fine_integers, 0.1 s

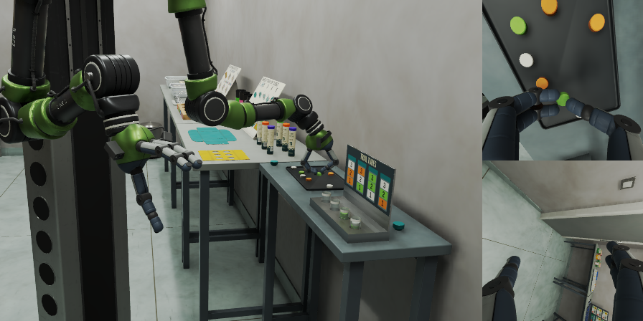R 428 -273 230, 83 -13 -54, 53 -8 84, 126, tips 0 -75 146, 12 74 147, -12 74 147. L 341 618 35, 5 3 -100, 95 32 5, 8, tips 0 13 129, 12 -12 130, -12 -11 130. Base. Camera 894 -847 484, -49 83 -26, 86 51 3
42834,-27341,22990,17103,14700,8018,12610,0,-7487,14558,1152,7368,14672,-1151,7368,14672,34090,61752,3480,18191,25290,769,752,0,1294,12868,1151,-1227,13031,-1152,-1108,13023,0,0,0

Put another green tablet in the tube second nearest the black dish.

42830,-27334,22993,17101,14704,8028,12610,0,-7483,14560,1152,7361,14675,-1151,7360,14675,36272,55339,4603,19097,24554,802,0,0,1045,12817,1151,-1116,12960,-1152,-941,12944,-1,-20,-1
